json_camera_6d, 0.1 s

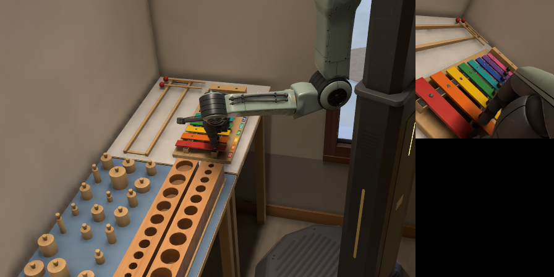R 23 1 1667, 9 74 67, 7 -67 74, 9, tips 19 36 149, 21 76 150, 8 52 88, -13 48 79. Base. Camera 1814, -8 -80 -60
{"arm": {"position": [0.023, 0.001, 1.667], "rotation": [-0.994, 0.015, 0.110, 0.071, -0.674, 0.736], "gripper": 0.009, "thumb": [0.019, 0.036, 0.149], "index": [0.021, 0.076, 0.150], "middle": [0.008, 0.052, 0.088], "ring": [-0.013, 0.048, 0.079]}, "base": [0.000, 0.000, 0.000]}

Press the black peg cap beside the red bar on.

{"arm": {"position": [0.023, -0.007, 1.659], "rotation": [-0.994, 0.019, 0.111, 0.058, -0.758, 0.650], "gripper": 0.010, "thumb": [0.020, 0.036, 0.149], "index": [0.020, 0.076, 0.150], "middle": [0.008, 0.052, 0.089], "ring": [-0.013, 0.048, 0.079]}, "base": [0.000, 0.000, 0.000]}
